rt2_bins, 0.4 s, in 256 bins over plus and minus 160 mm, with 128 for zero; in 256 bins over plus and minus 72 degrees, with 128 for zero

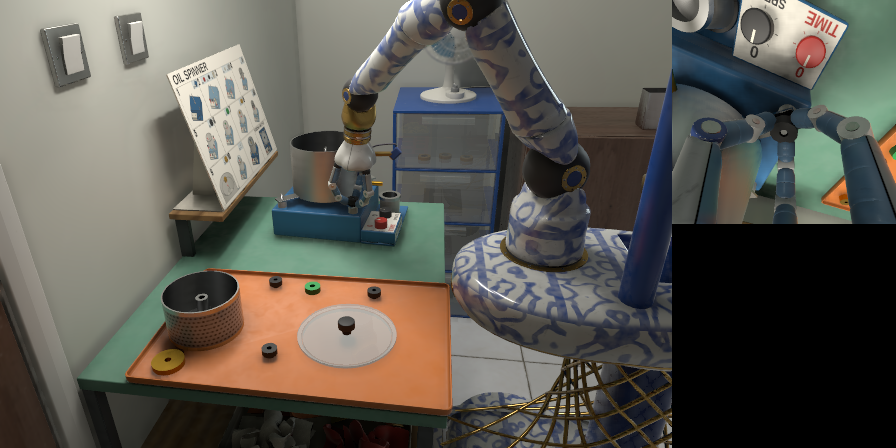R 455 -157 106, 10 -10 -99, 23 97 -7, 19, tips 0 -17 143, 17 6 144, -13 10 143. Base. Camera 280 945 594, 17 -88 -44, -98 -18 -4

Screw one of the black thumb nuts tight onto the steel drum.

0 128 128 128 128 128 122 227 128 128 128 127 130 128 128 127 128 128 128 128
